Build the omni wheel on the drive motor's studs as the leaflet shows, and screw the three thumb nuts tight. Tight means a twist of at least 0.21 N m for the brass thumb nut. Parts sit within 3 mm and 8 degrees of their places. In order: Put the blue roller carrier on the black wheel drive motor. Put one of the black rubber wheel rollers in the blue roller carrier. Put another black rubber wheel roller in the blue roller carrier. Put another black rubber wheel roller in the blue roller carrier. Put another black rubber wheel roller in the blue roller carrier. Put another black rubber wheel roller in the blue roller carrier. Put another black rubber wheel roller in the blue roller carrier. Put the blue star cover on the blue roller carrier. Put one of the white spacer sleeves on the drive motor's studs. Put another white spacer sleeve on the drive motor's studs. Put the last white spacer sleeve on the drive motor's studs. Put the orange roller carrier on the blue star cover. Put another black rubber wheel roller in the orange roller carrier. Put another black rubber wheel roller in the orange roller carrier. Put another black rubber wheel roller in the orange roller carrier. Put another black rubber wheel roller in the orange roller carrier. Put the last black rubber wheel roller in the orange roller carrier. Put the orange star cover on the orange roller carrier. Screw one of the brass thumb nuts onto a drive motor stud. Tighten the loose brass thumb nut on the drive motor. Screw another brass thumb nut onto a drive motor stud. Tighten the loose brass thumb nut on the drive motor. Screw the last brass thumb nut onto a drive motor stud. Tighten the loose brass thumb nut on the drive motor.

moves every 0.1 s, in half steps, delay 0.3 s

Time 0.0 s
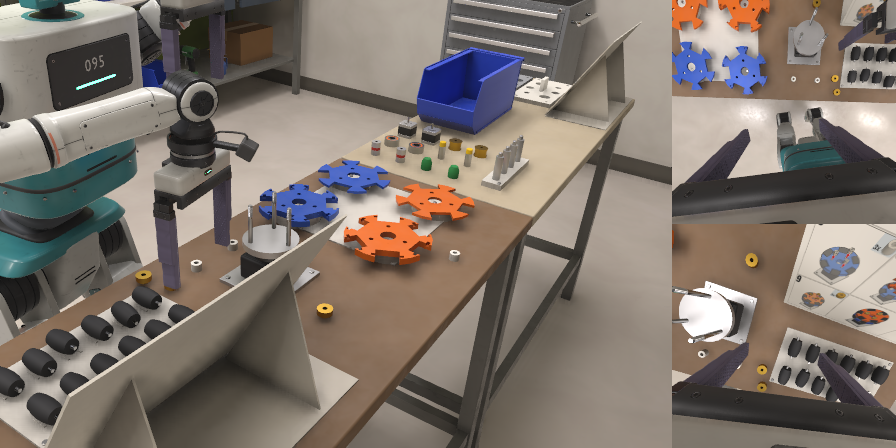C530 R457641463500600500461500408128e397584419 L444595542500600500461500408128e463542614

hold
B505500494
B515500479
R501502497 B526499465
B530499460
B524499468
B511500485
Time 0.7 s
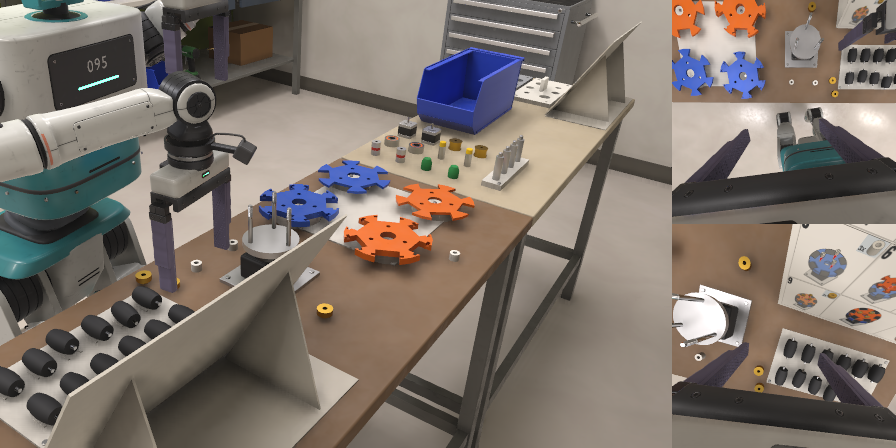C530 R457641458500600500457500410128e396584417 L447595537500600499458500409128e467542610

hold
R499496505
hold
hold
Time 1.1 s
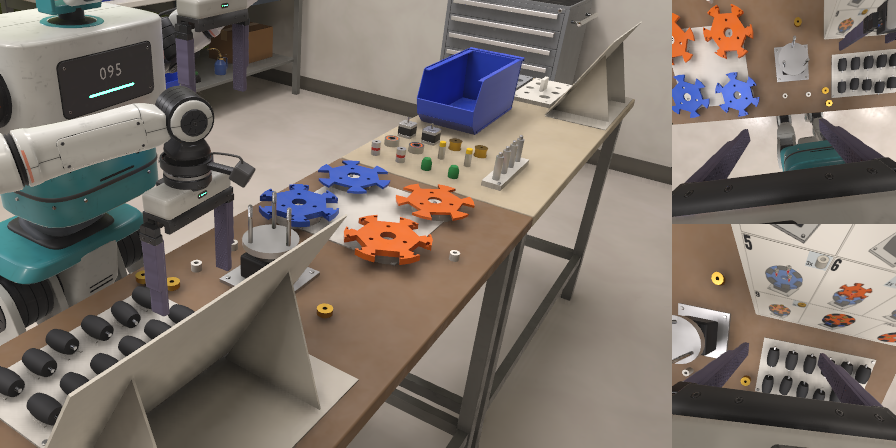C530 R458642447500600500450500413128e393584410 L455595527500600500451500413128e482542596

hold
hold
E501499
E511496
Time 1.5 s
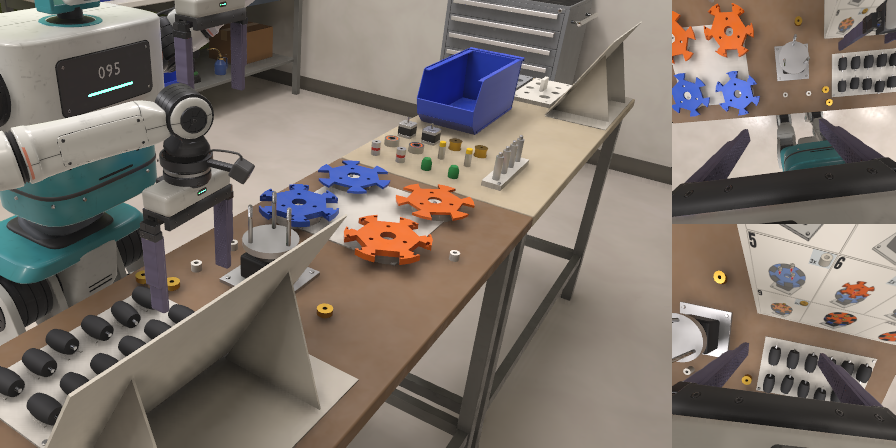C530 R458641448500600500451500413128e393584411 L454595528500600500451500413128e481542597

E524492
E529490
hold
hold
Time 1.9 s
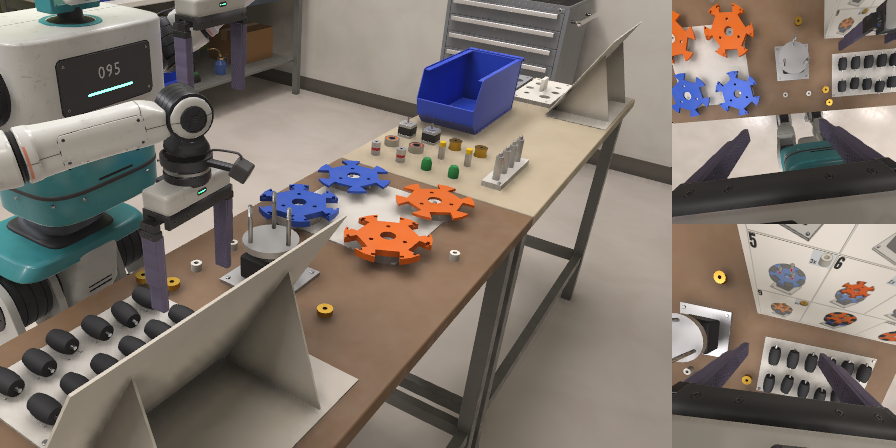C530 R458641448500600500451500413128e394584411 L454595528500600500451500413128e481542597

hold
hold
hold
hold
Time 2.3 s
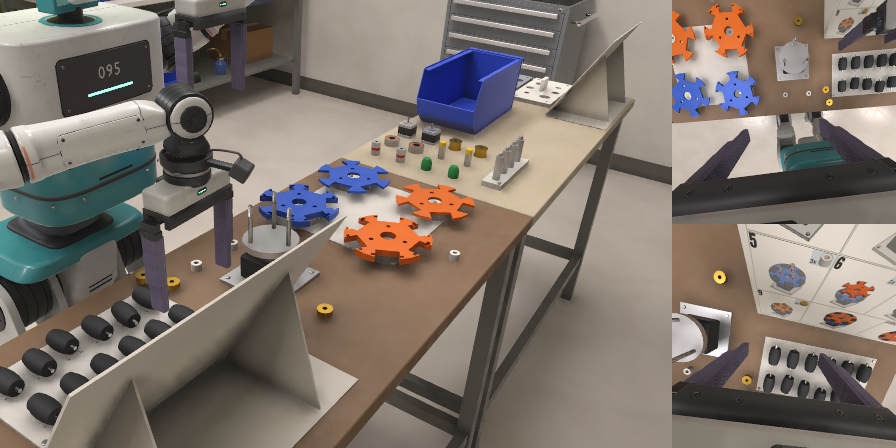C530 R458641448500600500451500413128e394584411 L454595528500600500451500413128e481542597

hold
R489494496500510500494
R476486491500520500479 L501502502
R461476484500534500500 L508514508
R448470481500548500464 L519530514
R443468479500554500500 L533550525
R440466478501554502469 L545566533500498500500
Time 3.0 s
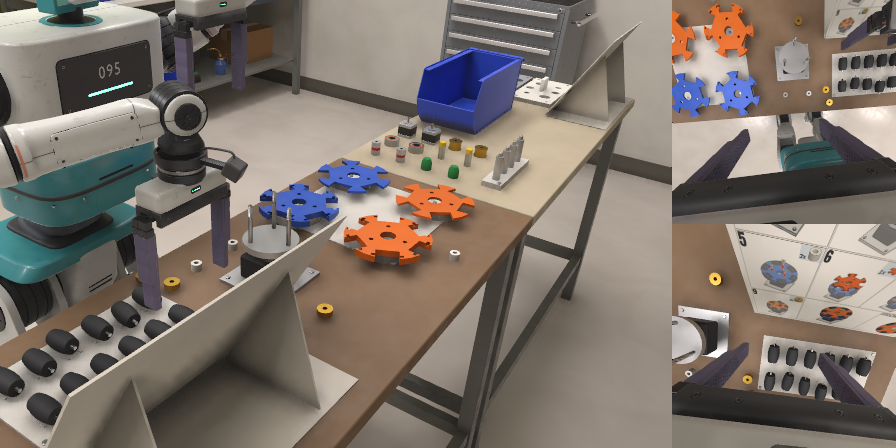C530 R456640447500600500444500417128e391583410 L454595528500600500451500413128e481542597

R438464479501554502500 L549574538e513548551
R439464476501554502485 L549576538500498500500e508548553
R439466476501552502500 L549576538
R445468478501550502494 L551576537
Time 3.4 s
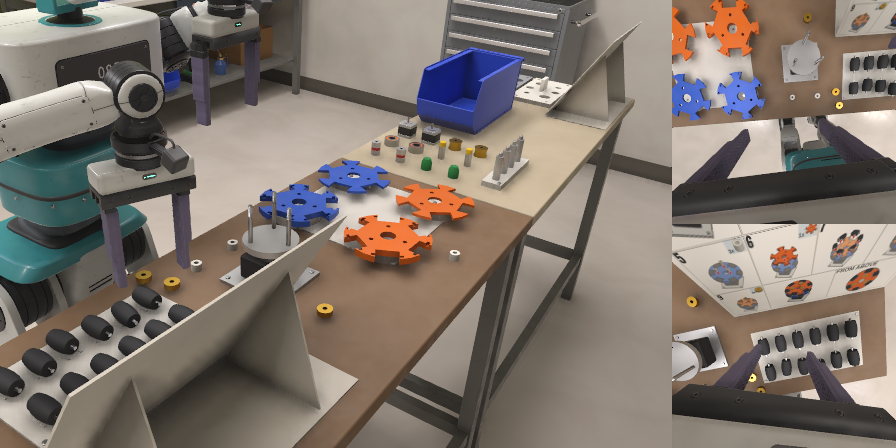C530 R443633442501600500416500445076e379581406 L461606533500600500451500413128e485550604

R459476485501538502500 L552576539501498497500
R472484490501526502500 L550576539
R484492494 L549576538e491542543
L549576538500498500500
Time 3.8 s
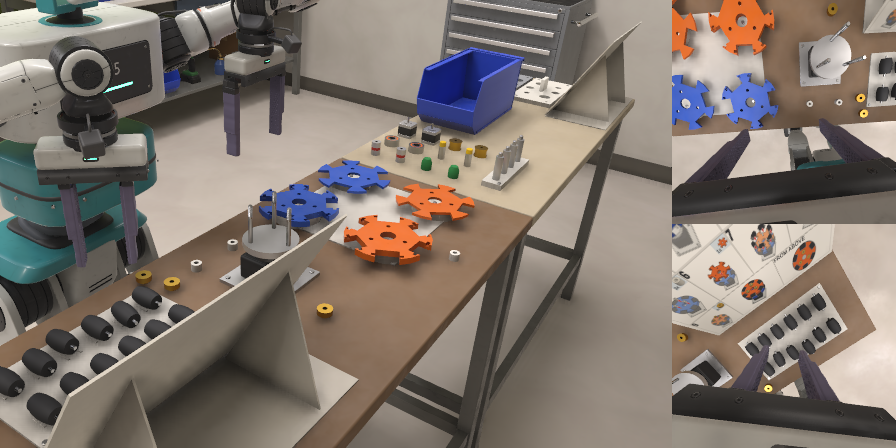C530 R430625437501600500401501483055e366578404 L472623541499600500452499412128e486562615

R500500500498500501500 L549574538
L547572534
L538556527501498497500
L526536519
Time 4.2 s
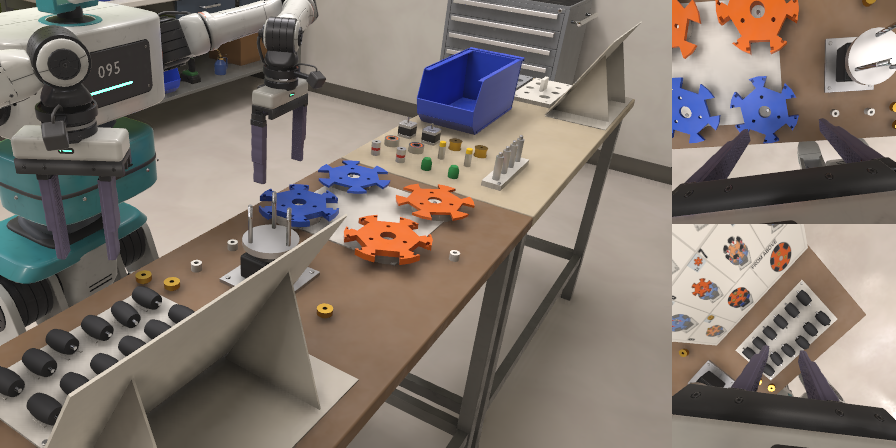C530 R426623436500600501400500494055e362578404 L483640550499600500453499412128e484572625

L510516509
L503504503
L500500500
hold
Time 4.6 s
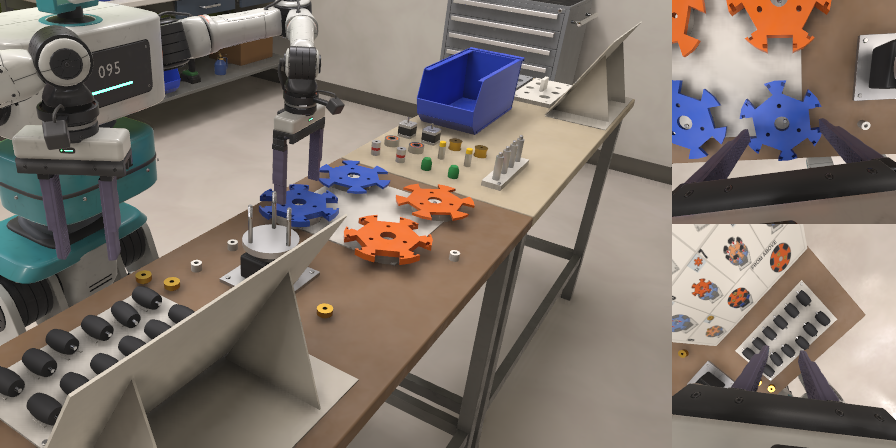C530 R426623436500600500400500495055e362578404 L492653556500600500454500411128e482579630

hold
L500510500
L500520500
L502526499
L501528497
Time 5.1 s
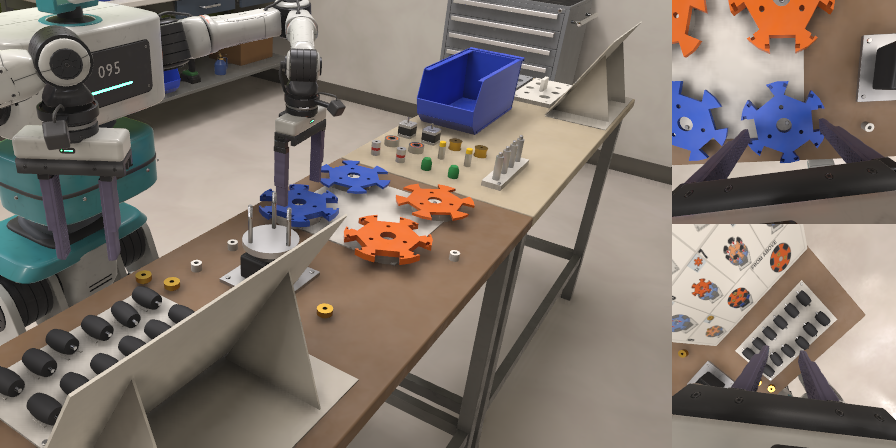C530 R426623436500600500400500495055e362578404 L492654556500600500454500411128e482579630

L500528500
L500522500
L500512500
L500504500
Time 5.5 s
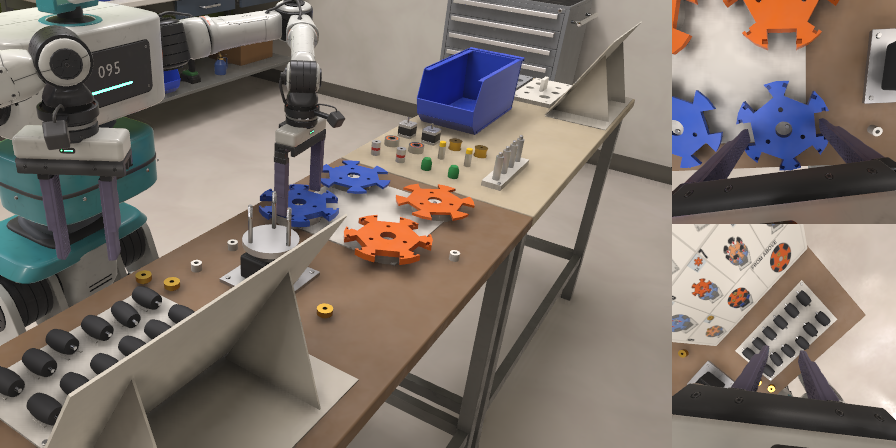C530 R426623436500600500400500495055e362578404 L492660556500600500454500411128e483581630

hold
L500500500500500500477
hold
hold
hold
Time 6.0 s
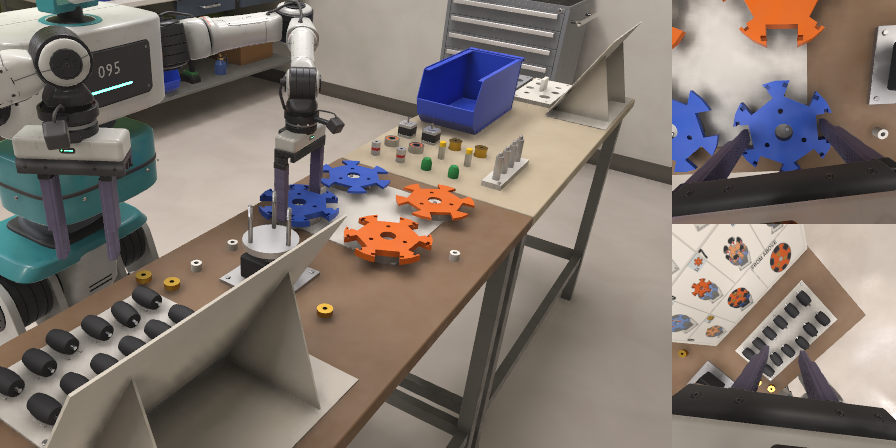C530 R426623436500600500400500495055e362578404 L492662556500600500454500411128e483582630

hold
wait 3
L498482496
L498460490e501482497
R500500500 L496436471e511468476
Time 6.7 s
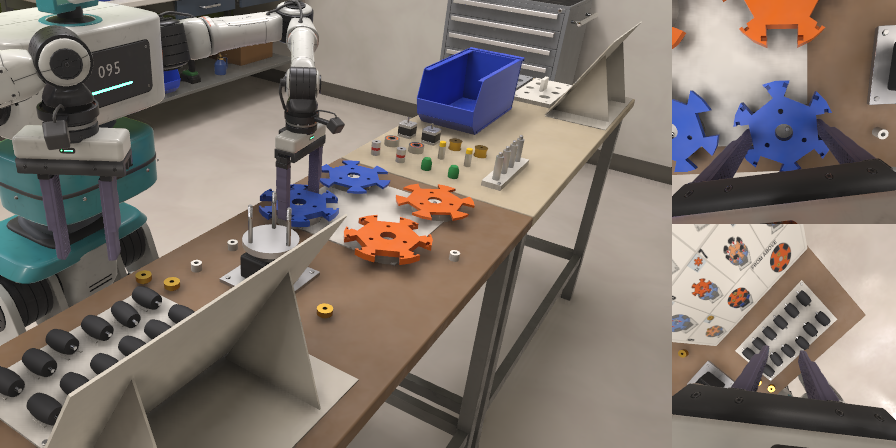C530 R426623436500600500400500495055e362578404 L492662556500600500454500411115e483582630

L494420450500502500500e520462461
L491416439e524458446
L489420435500504500500e522456440
L489422435e519456437
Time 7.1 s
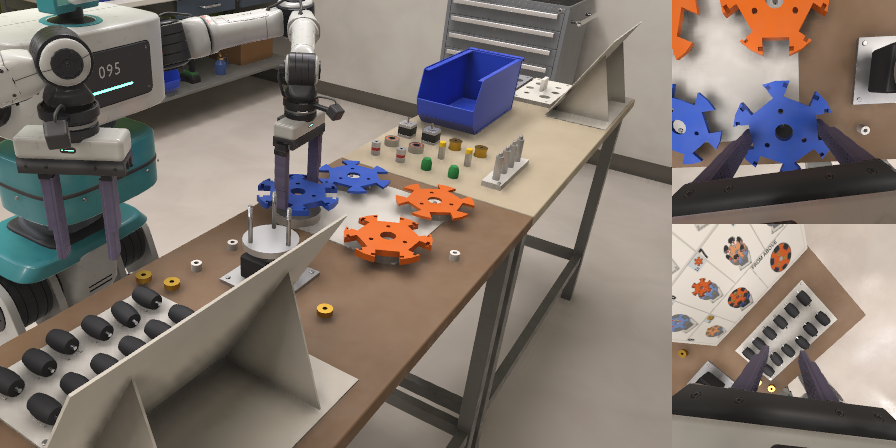C530 R426623436500600500400500495055e362578404 L492652552500600500454500411115e484578627

L491422434498504501500e514460437
L492426436e509458440
L490438437500502500500
L487462425499504498500
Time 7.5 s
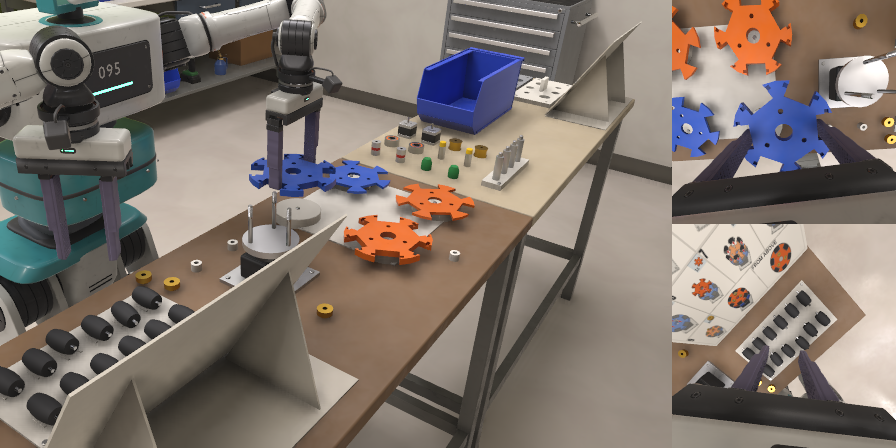C530 R426623436500600500400500495055e362578404 L489634537500600501452500412115e489569614

L485486411
L485498404500504500500
L486498402498506501500e498490405
L485498406497506499500e490488413
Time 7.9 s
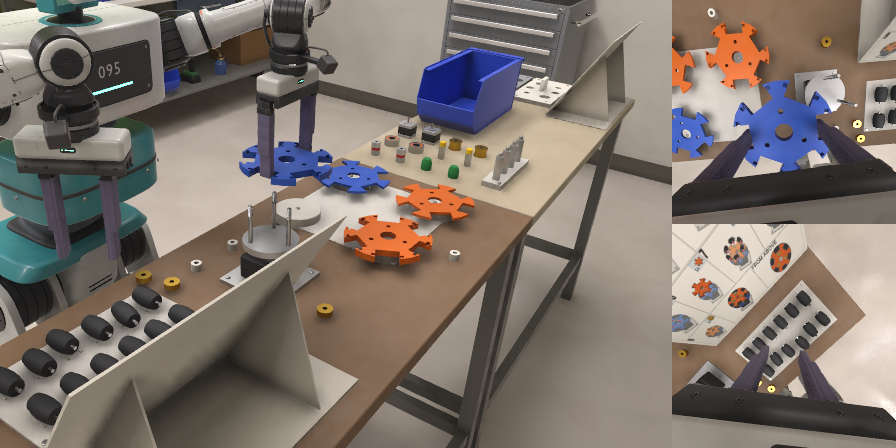C530 R426623436500600500400500495055e363578404 L487624521500600501450500414115e491561599

L486500417
L491510445497502499500
L498518475
L502512495
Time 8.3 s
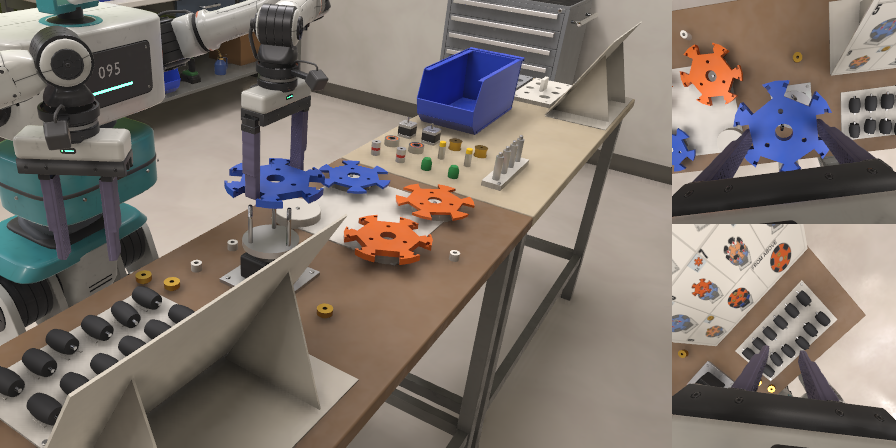C530 R426623436500600500400500495055e363578404 L483624500500600501447500415115e491559577

L500502500
hold
hold
L503498501
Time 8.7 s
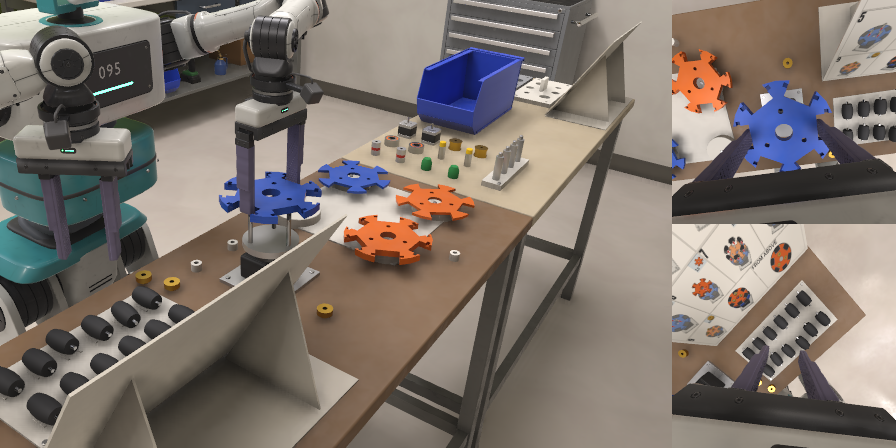C530 R426623436500600500400500495055e362578404 L483627495500600500446500416115e490560570

L503500501502500499500
L501504502
L500508500
L500516500
L498524501
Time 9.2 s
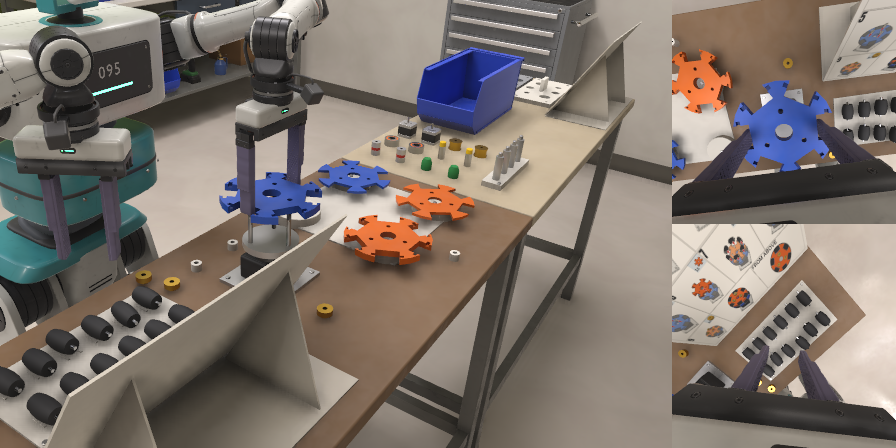C530 R426623436500600500400500495055e362578404 L483628495500600500446500416115e490560569

L498524501
L500518500
L500508500
hold
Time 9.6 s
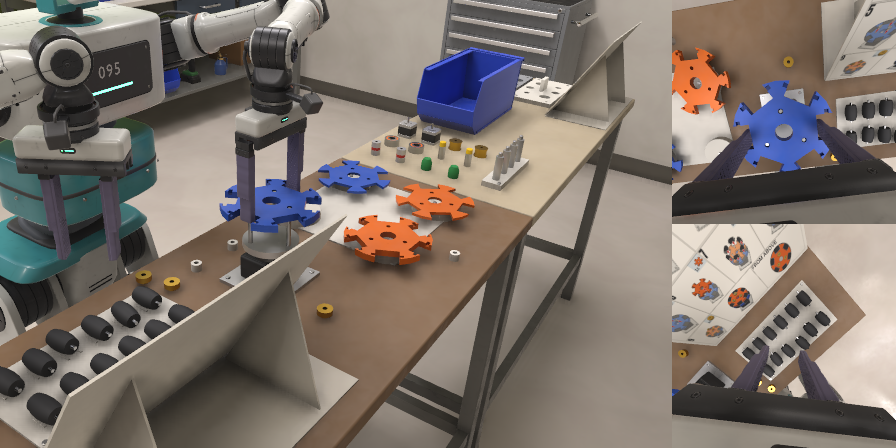C530 R426623436500600500400500495055e362578404 L483632495500600501446501416115e491562569

hold
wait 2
L500508500
L500524500
L500538500
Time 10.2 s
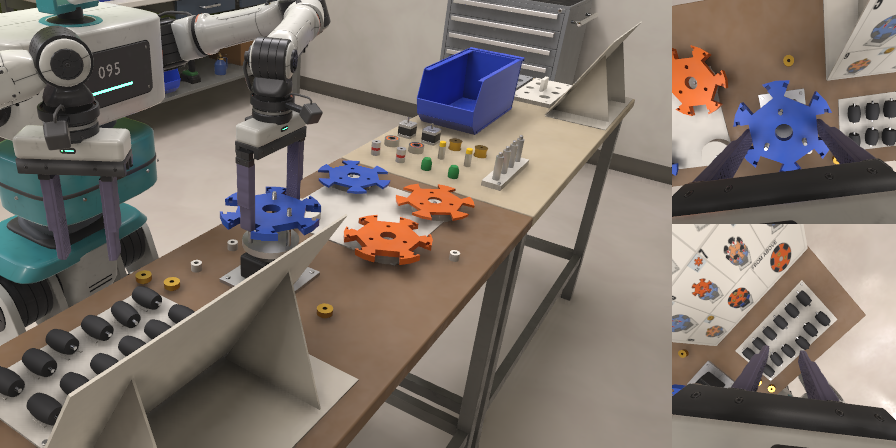C530 R426623436500600500400500495055e362578404 L483635495500600501446501416115e491564569

L500542500
L498534501
L498524501
L500512500
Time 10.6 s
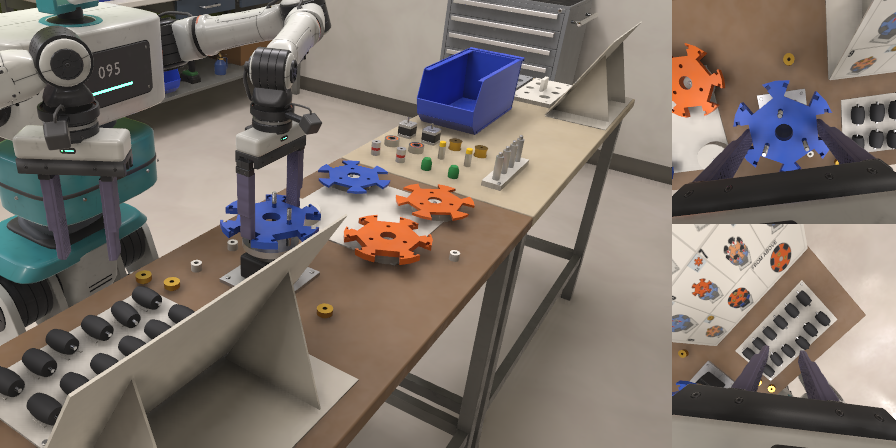C530 R426623436500600500400500495055e362578404 L483640495500600501446501416115e492566569

hold
L500498500500502500500
hold
hold
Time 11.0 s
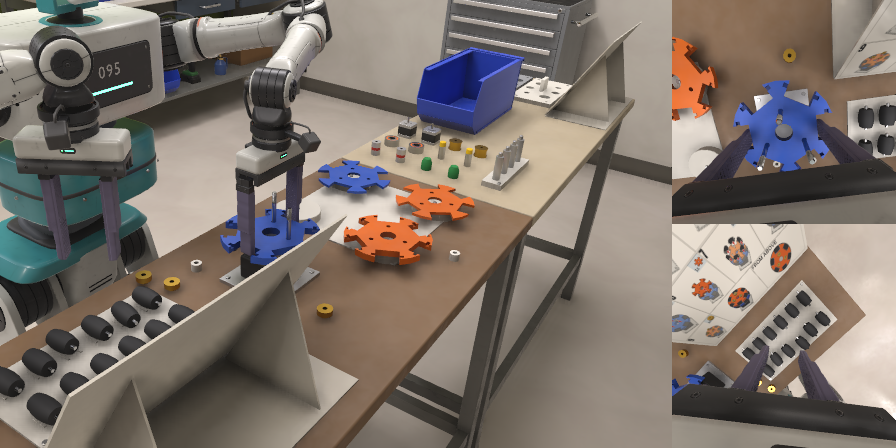C530 R426623436500600500400500495055e362578404 L483646495500600500446500416115e493569568

L498500501500500500513
hold
hold
hold
L500498500
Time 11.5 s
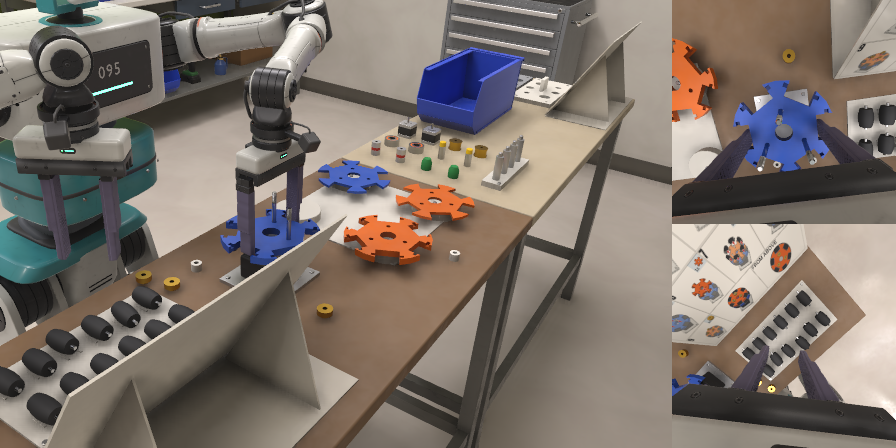C530 R426623436500600500400500495055e362578404 L483646495500600500446500416115e493569568

L502484499
L503462501e495478504
L502434506500498500500e491462508
R501502502 L506416513500496500495
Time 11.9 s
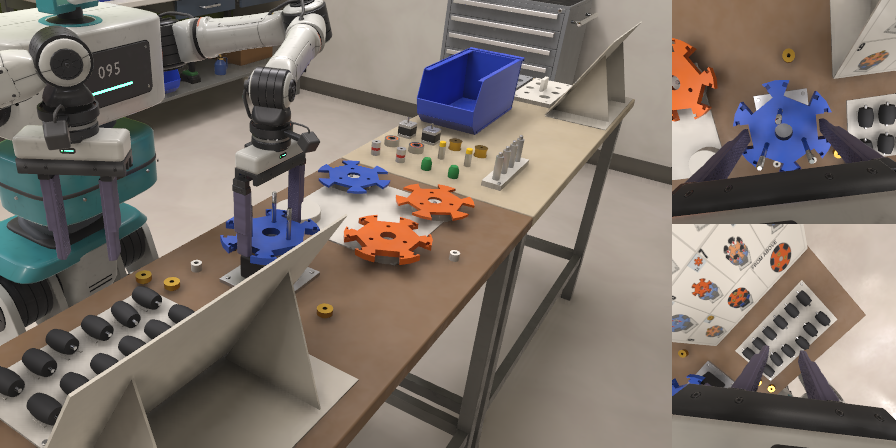C530 R426623436500600500400500495055e362578404 L483646495500600500445500416128e493569568

R508510508500506500500 L513420536500492500500
R517522514500514500500 L525438561500486500490
R531538526500522500500e529498502 L532464580500480500500
R542552536500528500500e543502503 L538486588501478502484
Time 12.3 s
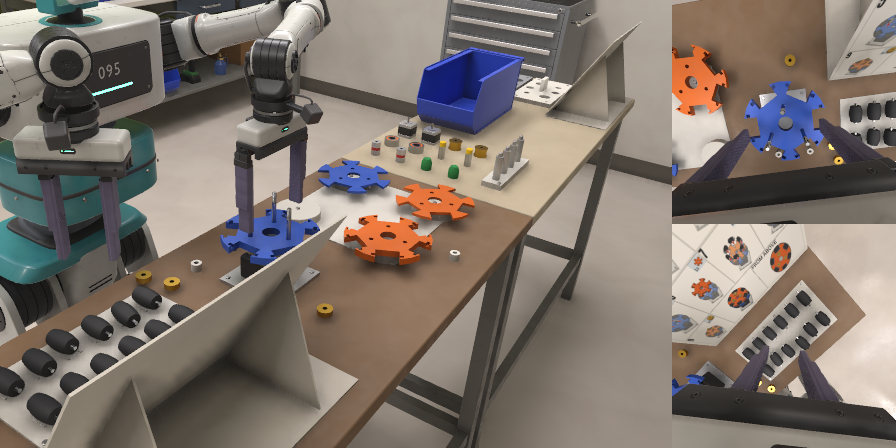C530 R426623436500600500400500495055e363578404 L483633496500600500447500415128e491562571

R548558540500532500500 L538498592503478501500
R548562540502534499500 L538500592502478499494
R548562540501536497500 L538498592500478500500e488510588
R546560541499534498500 L538498592501478502495e482510584
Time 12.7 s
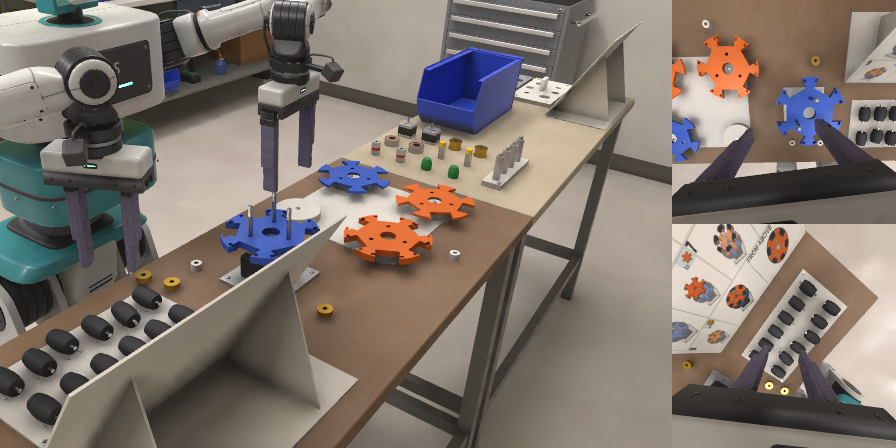C530 R433631442500600500401500511055e370578404 L490624513500600499459500409112e492559588

R548558540499534498500 L538498592503478501500
R545556537501532497500 L538498592502478499494
R534544527502524499500 L538498592502478499500
R521528519500516500500 L538498592503476501495
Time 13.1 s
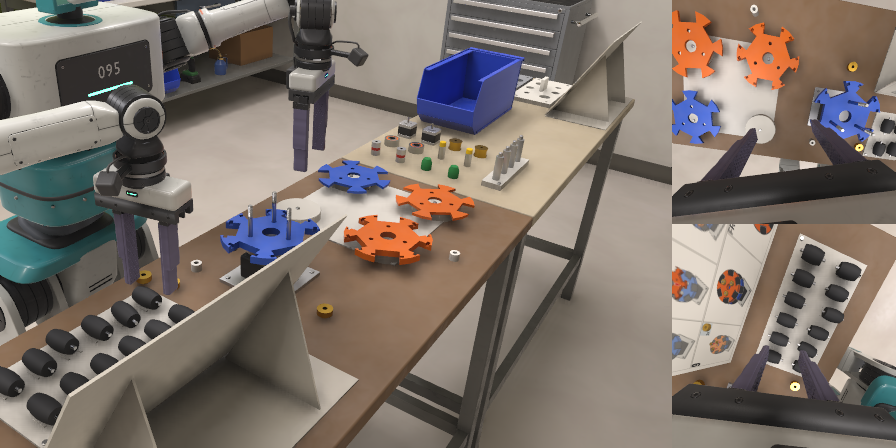C530 R443645451499600500407499537055e383583407 L499623533500600499475499403101e489562608

R511514510 L537498591501476502500
L536498587500480500497
L527498567502484499500e476512539
L519498544502488499500
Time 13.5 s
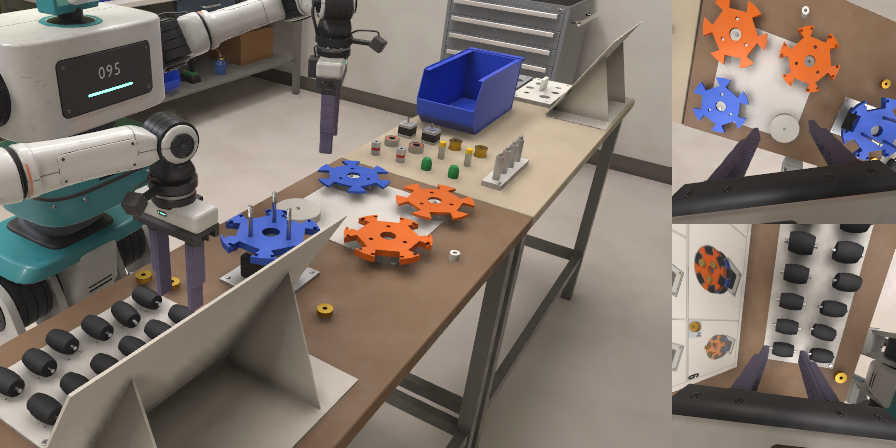C530 R451655457499600500416499554055e393587410 L507623554500600500493500400090e484568625

R499500498 L510498522
hold
hold
hold
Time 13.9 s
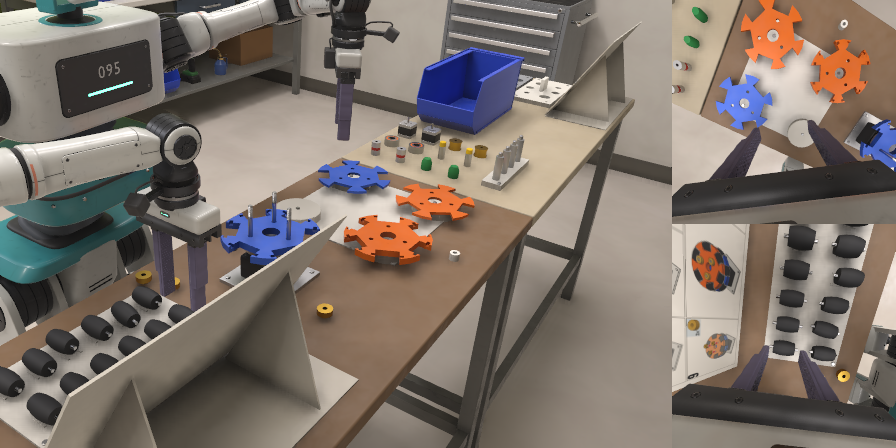C530 R451655458500600500416500554055e393587411 L513623569500600499506499400087e478572634

hold
R500512500
R502524499
R502528499
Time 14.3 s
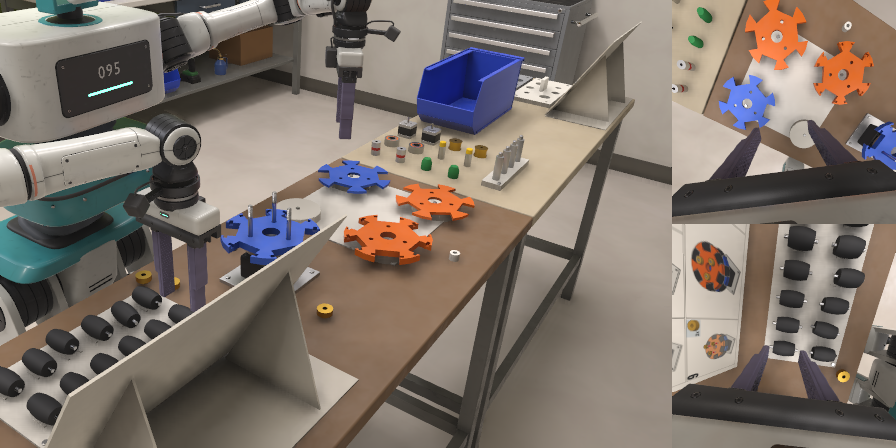C530 R451655457500600500416500554055e393587411 L514623570500600500506500400087e478572634

R500524500501502497500
R498516501
R500506500500500500500
hold
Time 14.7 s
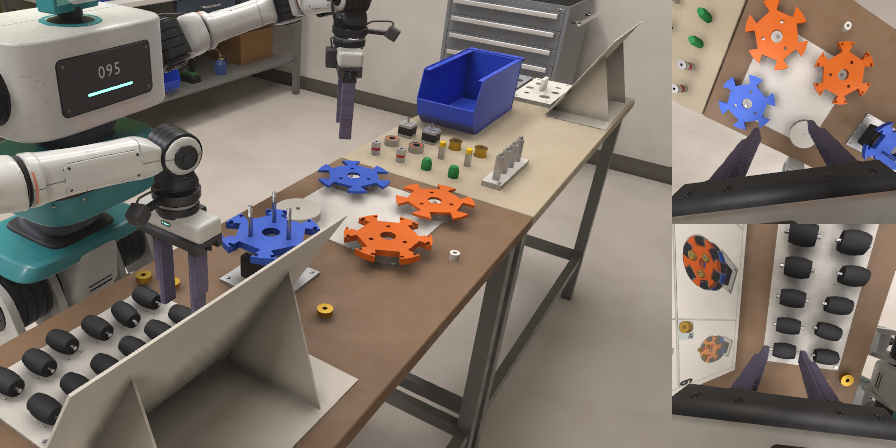C530 R452659457499600500416499554055e393589411 L514623570500600500506500400087e478572634

R500500500500500500479
hold
hold
hold
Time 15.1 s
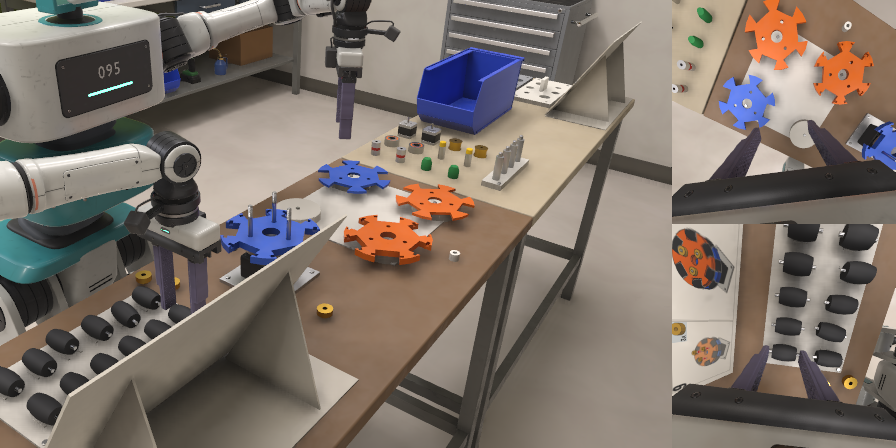C530 R451661457500600500416500555055e393590411 L514623570500600500506500400087e478572634

hold
hold
R503480503
R508460508
R519440522
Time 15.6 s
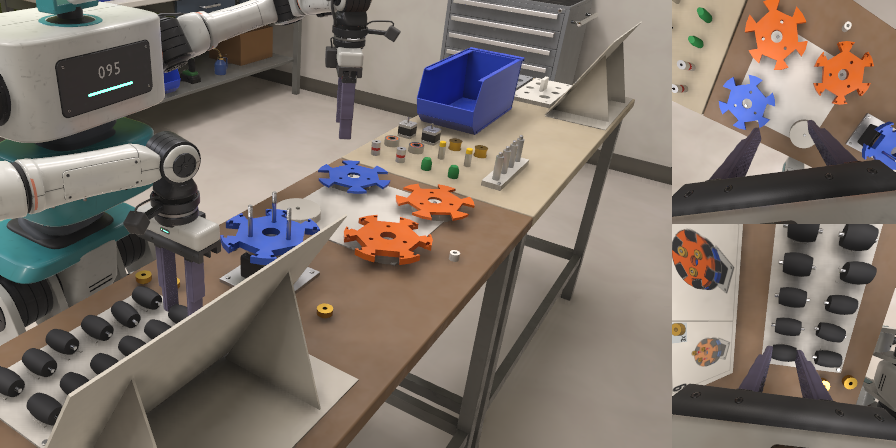C530 R451661457500600500416500555043e392590410 L514623570500600500506500400087e478572634

R530426539
R537420549
R540420552
R543422553
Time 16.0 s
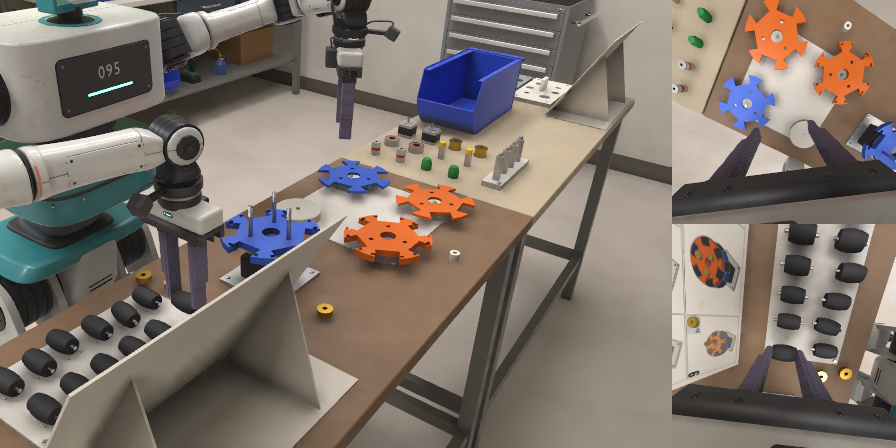C530 R454653460500600501416500555043e395587412 L514622570500600500506500400087e478572634

R543424553
R544428555
R546434561e549454562
R551448567
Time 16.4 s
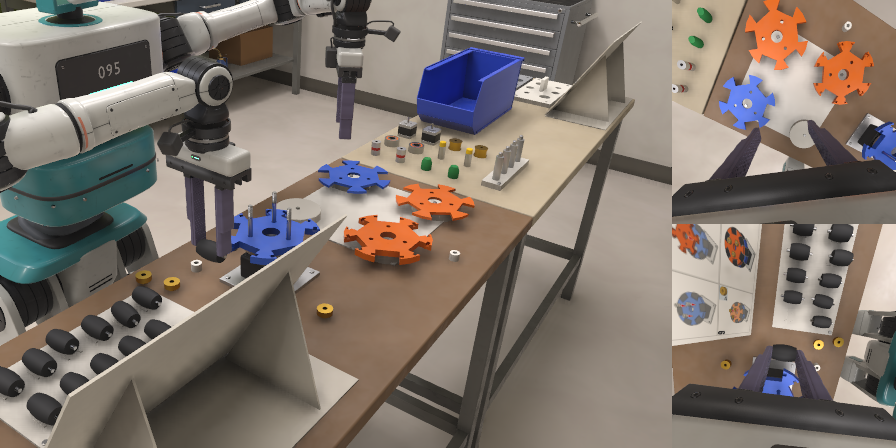C530 R462636471500600501416500555043e408578420 L514623570500600500506500400087e478572634

R558464573
R562482578
R563496579
R562514578
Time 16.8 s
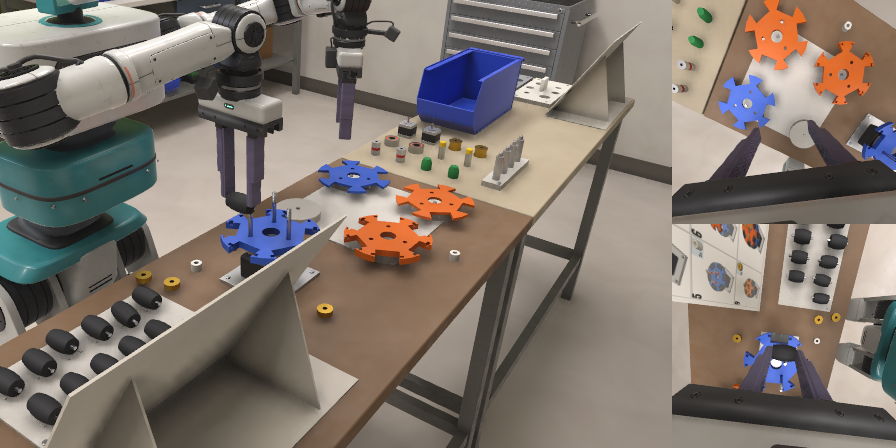C530 R473621485499600500416499555043e419569435 L514623570500600500506500400087e478572634

R557532571
R542560552
R528580529
R514572511
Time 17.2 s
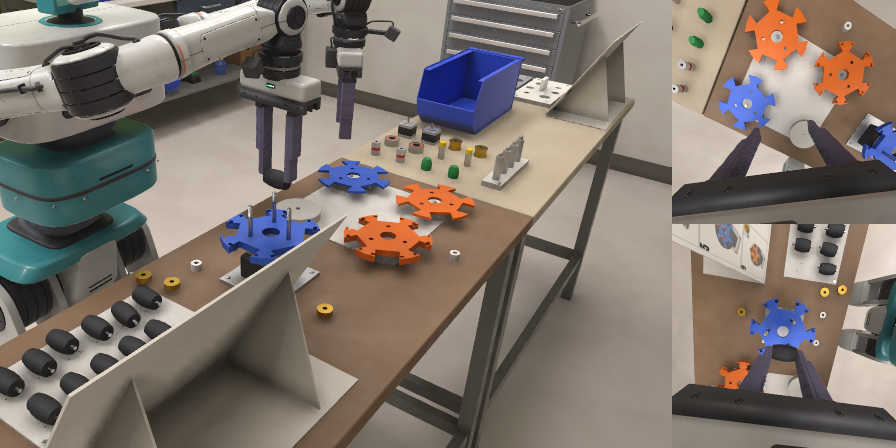C530 R486620502499600500416499555043e430567455 L514622570500600500506500400087e478572634

R503550503
R500526500 L500500500
hold
hold
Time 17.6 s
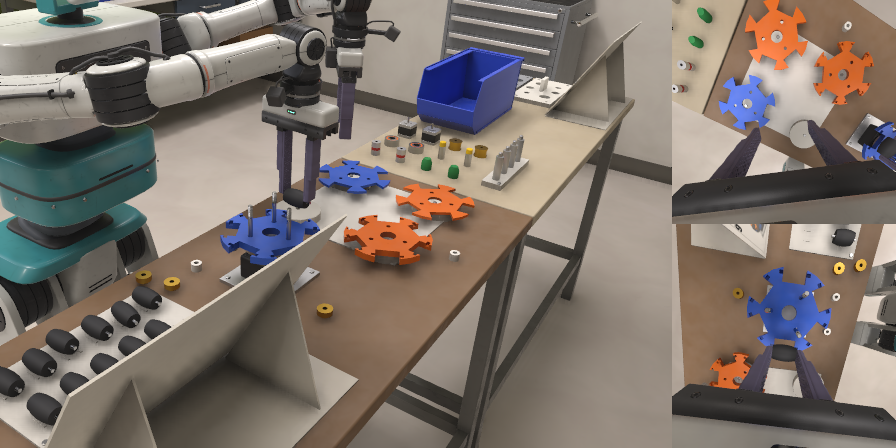C530 R493634510500600500416499555043e434574464 L514623570500600500506500400087e478572634

hold
R500506500500498500500
R500512500
R498516501
R498518501
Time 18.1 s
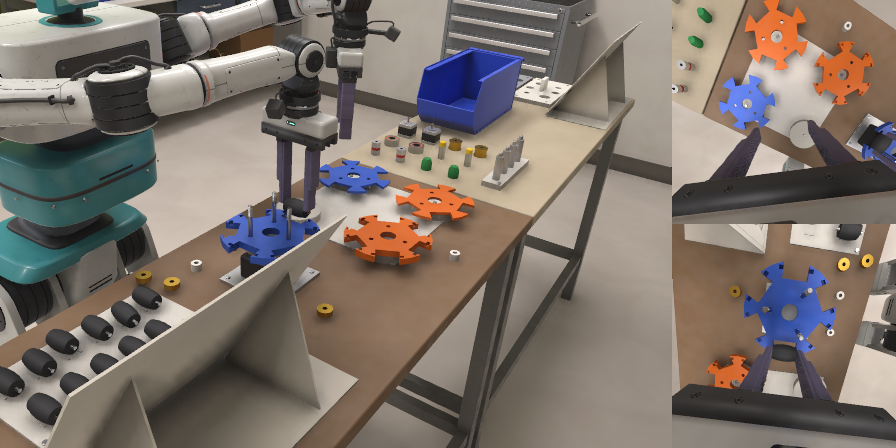C530 R493637510500600501416500555043e434576463 L514623570500600500506500400087e478572634

R500518500
R502516499
hold
R500502500
